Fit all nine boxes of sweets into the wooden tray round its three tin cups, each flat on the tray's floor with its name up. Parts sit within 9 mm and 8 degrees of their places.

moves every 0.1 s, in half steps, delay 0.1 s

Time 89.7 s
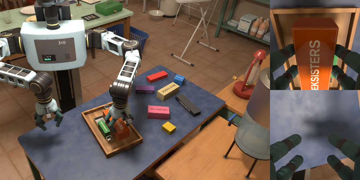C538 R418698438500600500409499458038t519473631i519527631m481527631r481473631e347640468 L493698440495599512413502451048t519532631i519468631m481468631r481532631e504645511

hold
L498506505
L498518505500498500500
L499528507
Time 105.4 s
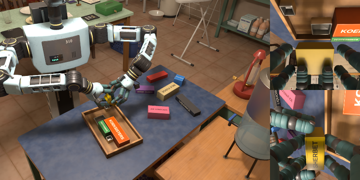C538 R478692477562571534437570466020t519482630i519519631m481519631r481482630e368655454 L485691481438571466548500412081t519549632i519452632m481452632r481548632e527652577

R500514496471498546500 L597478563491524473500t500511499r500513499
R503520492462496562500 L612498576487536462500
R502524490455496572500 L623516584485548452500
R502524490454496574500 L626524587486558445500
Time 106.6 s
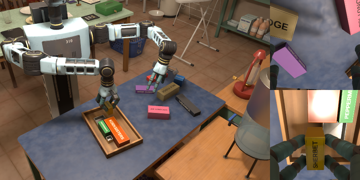C538 R478700473501600500414501448020t519482630i519519631m481519631r481482630e400642472 L544698520486599492447486416111t519566631i519434631m481434631r481566631e525654596

L591520566512542474500
L568516551509528482500
L542508530506516490500
hold
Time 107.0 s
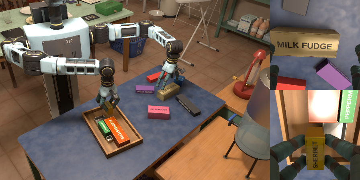C538 R478700473501600500414500448020t519482630i519519631m481519631r481482630e400642472 L559702530498600499428498430111t519566631i519434631m481434631r481566631e524655598

L505500506
hold
hold
hold
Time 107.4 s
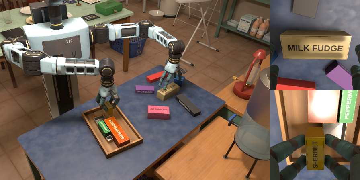C538 R478700473501600500414500448020t519482630i519519631m481519631r481482630e400642472 L561703532500600500427500432111t519566631i519434631m481434631r481566631e524655598

R496504502498502501500
R496512502
R496520502
R498528501
R498532501
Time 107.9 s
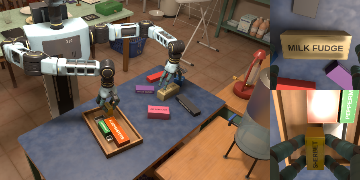C538 R478703473500600499414500449020t519482630i519519631m481519631r481482630e401643472 L561703532500600500427500432111t519566631i519434631m481434631r481566631e524655598

R498534501
R496536500
R496540500
R496540497
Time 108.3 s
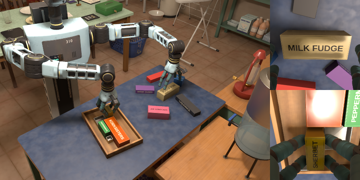C538 R478710473500600499414500449020t519482630i519519631m481519631r481482630e401646472 L561703532500600500427500432111t519566631i519434631m481434631r481566631e524655598

R495538494
R495528494
hold
hold
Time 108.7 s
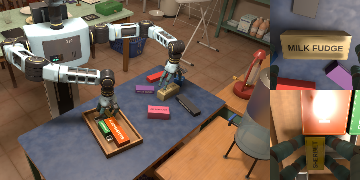C538 R477715472500600499414500449020t519482630i519519631m481519631r481482630e401649471 L561703531500600500427500432111t519566631i519434631m481434631r481566631e524655598

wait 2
Lt500505498i500495498m500496498r500505498
Lt500514493i500485493m500486493r500514493
Lt500522486i500477486m500477486r500523486
Lt500522485i500477484m500476484r500523484
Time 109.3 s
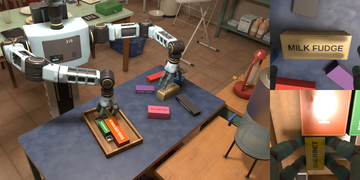C538 R477715472500600499414500449020t519482630i519519631m481519631r481482630e401649471 L561703532500600500427500432111t519575627i519426627m481426628r481574628e524655598

Lt500515488i500484487r500516487
Lt500507494
hold
hold
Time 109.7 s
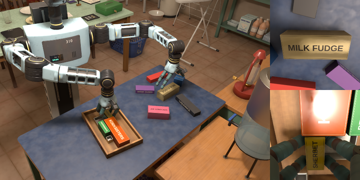C538 R477715472500600499414500449020t519482630i519519631m481519631r481482630e401649471 L561703532500600500427500432111t519594613i519408615m481406614r481592614e524655598

R496498502t500507498i500487495m500487495r500512496 L497516499499500498500t500495504i500503502m500505503r500496502
Rt500502500i500495499m500495499r500504499 L496534497t500498502i500504503m500503502r500496503
R498496501t500499500i500501500m500501500r500499500 L495556498t500496503i500502501m500504502r500498501
R498492501t500497500i500503500m500503500r500497500 L495566498t500497502i500505504m500502502r500496503
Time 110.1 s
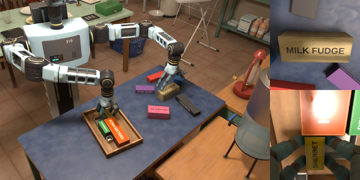C538 R477715472500600499414500449023t519480630i519520631m481520631r481481631e401649471 L561707531500600500427500432111t519591616i519411617m481410616r481588617e524655599

R498480501t500497500i500504500m500504500r500497500 L496562500t500493505i500511507m500508506r500489507
R496464500 L496548502t500499500i500499499m500501500r500501499
R486446498r500498500 L496528502t500501499
R470436493500498500500t500498500i500502500m500502500r500498500
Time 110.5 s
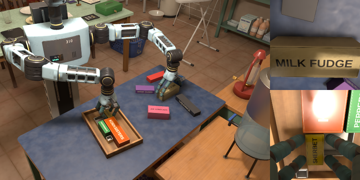C538 R477710472500600499414500449029t519478630i519523631m481523631r481478631e400646471 L561716531500600500427500432111t519587618i519414619m481413618r481585619e524656599

R439438486500494500500r500498500 Lm500498499
R411446475501492502500t500498500r500498500
R398458471501492502500i500501500
R401468471503492501500
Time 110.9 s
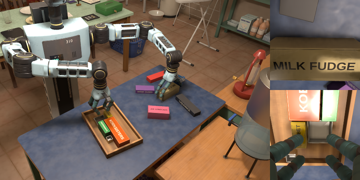C538 R465701469500600499416500446032t519476630i519524631m481525631r481476631e389640464 L560717531500600500427500432111t519588617i519413618m481411617r481587618e524656599

R417478477503492501500 L498498501
R436486483
R459492489
R478496496
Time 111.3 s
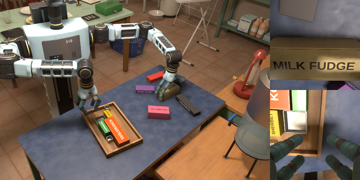C538 R454698465500600500418500443033t519475630i519525631m481525631r481475631e377638459 L560717531500600500427500432111t519588617i519413618m481411617r481587618e524657599

hold
hold
hold
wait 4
Lt500487508i500513508m500512507r500487508
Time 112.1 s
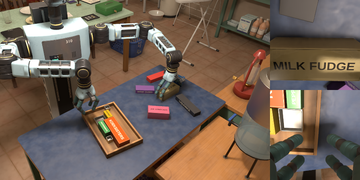C538 R453698465500600500418500443033t519475630i519525631m481525631r481475631e377638459 L560717531500600500427500432111t519588617i519413618m481411617r481587618e524657599

L497496499
Lt500488507i500512507m500511506r500488507
Lt500496502i500503501m500509505r500493504
Lt500497502i500507504m500506503
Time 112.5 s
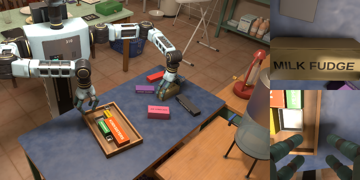C538 R453698465500600500418500443033t519475630i519525631m481525631r481475631e377638459 L560717531500600500427500432111t519577625i519421623m481421623r481577625e524656599

Lt500492504i500515507m500512506r500488506
Lt500487505i500522509m500520508r500480507
Lt500487505i500522508m500520508r500479507
Lr500480507
Li500521508
L498490501
L496472502
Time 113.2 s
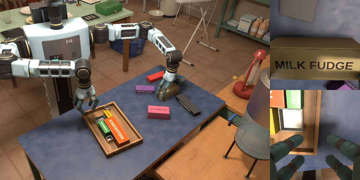C538 R453698465500600500418500443033t519475630i519525631m481525631r481475631e377638459 L560716531501600500427501432111t519574626i519425625m481424625r481574626e524656598

L494442496
L487410488500494500500
R496498500500500500500 L470400466500484500500
L445410431500470500500
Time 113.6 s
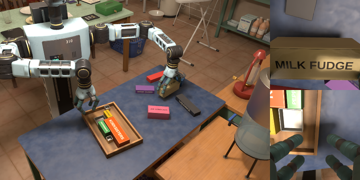C538 R453698465500600500418500443033t519475630i519525631m481525631r481475631e377638459 L559705529500600500429500430111t519574626i519425625m481424625r481574626e524655597

L426436401500456500500
L411464381500446500500e514486412
L406482375500438500500e511486401
L401492373498430501500e505486394
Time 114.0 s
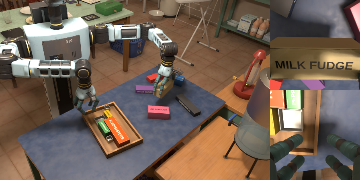C538 R453698465499600500418500443033t519475630i519525631m481525631r481475631e377638459 L546697511501600500451501413111t519574626i519425625m481424625r481574626e527653584

L401496373498426501500e498486385
L400498371498424501500e489488380
L401498370498422501500e479488374
L401498370499424498500
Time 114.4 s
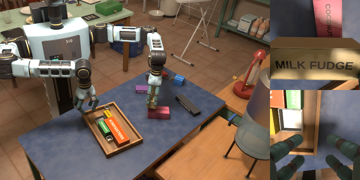C538 R453698465500600500418500443033t519475630i519525631m481525631r481475631e377638459 L530697489500600501492501400111t519574626i519425625m481424625r481574626e526651565

R496498502 L400496371499426498500
L400498371497430499500
L403500374497438499500
L409502380497446499500
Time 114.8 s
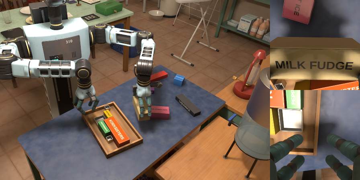C538 R453698465500600500418500443033t519475630i519525631m481525631r481475631e377638459 L515697468500600501532501405111t519574626i519425625m481424625r481574626e518649544

L420508399497458499500
L436514422497472499500
L459516449498484501500
L479510475t500489504m500516506
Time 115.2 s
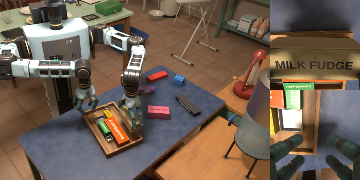C538 R453698465500600500418500443033t519475630i519525631m481525631r481475631e377638459 L503699453500600501550500414111t519574626i519425625m481424625r481574626e506650529

hold
L497500499
hold
hold
hold
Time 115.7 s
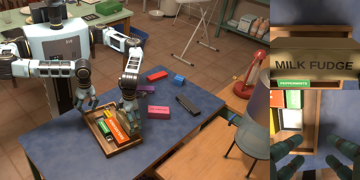C538 R453698465500600500418500443033t519475630i519525631m481525631r481475631e377638459 L502700451500600500551500414111t519574626i519425625m481424625r481574626e505650528

hold
hold
L500498504
hold
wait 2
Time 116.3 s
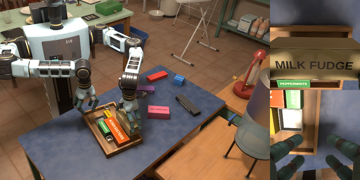C538 R453698465500600500418500443033t519475630i519525631m481525631r481475631e377638459 L503700452500600500551500414111t519574626i519425625m481424625r481574626e505650528

hold
L502498504
L506500504502498499500
L506502504
L504504503
L499512503
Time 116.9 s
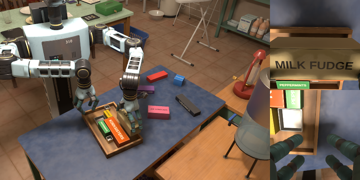C538 R453698465500600500418500443033t519475630i519525631m481525631r481475631e377638459 L504701452500600501552501415111t519574626i519425625m481424625r481574626e505651528

L496522502
L494530501
L490534498
L490536498
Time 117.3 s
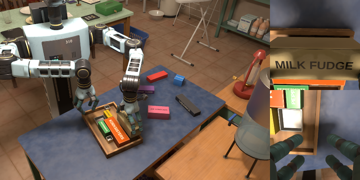C538 R453698465500600500418500443033t519475630i519525631m481525631r481475631e377638459 L504705452500600501552501415111t519574626i519425625m481424625r481574626e505653528

L495538498
L500538500t500488505i500521508m500515506
L503538501
L503526501
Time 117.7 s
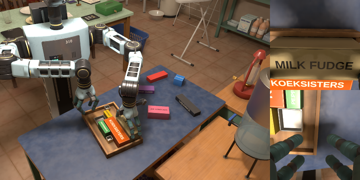C538 R453698465500600500418500443033t519475630i519525631m481525631r481475631e377638459 L503712451500600501552501415111t519574626i519425625m481424625r481574626e505656527

hold
hold
hold
R478500496 Lt500491504i500516506m500511505r500487505
